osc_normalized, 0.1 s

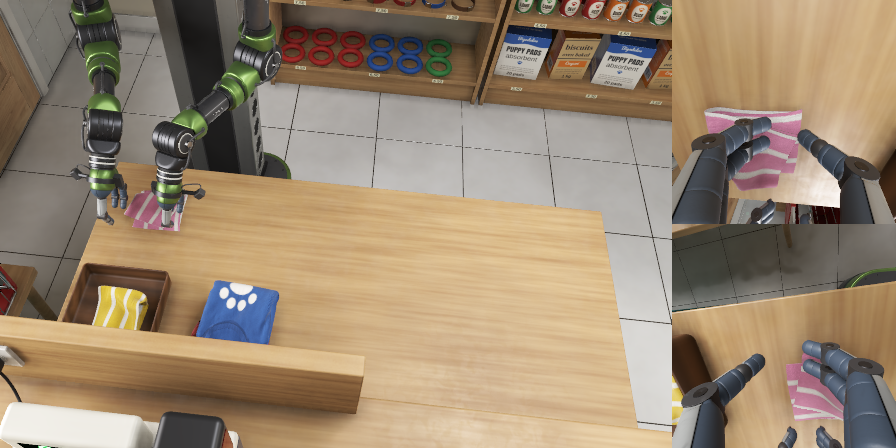R 505 -73 54, 14 1 -99, -99 -3 -14, 40, tips 0 -29 145, 12 28 147, -12 28 147. L 482 71 43, -2 -12 -99, 100 5 -3, 29, tips 0 24 145, 12 -22 147, -12 -22 146. Base. Camera 1303 588 1356, -55 -6 -83, -17 99 4

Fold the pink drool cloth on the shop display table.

[0.000, 0.000, -0.013, 0.000, 0.000, 0.000, 0.36, 0.000, 0.000, 0.000, 0.000, 0.000, 0.000, 0.000, 0.000, 0.000, 0.000, 0.001, -0.012, 0.021, -0.001, -0.014, 0.55, 0.000, 0.000, 0.000, 0.000, 0.000, 0.000, 0.000, 0.000, 0.000, 0.000, 0.000, 0.000]
